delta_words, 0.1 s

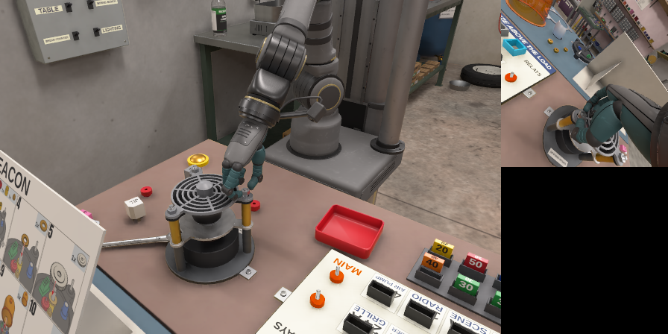R -16 340 477, -1 100 0, -64 0 -77, 8, tips 15 24 91, 15 54 91, 5 36 62. Base. Camera 470, -1 52 85, 100 2 0

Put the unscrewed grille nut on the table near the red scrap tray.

R right 1 down 1 cw 12 close 1t500500500i500500500m500500500 B500500500
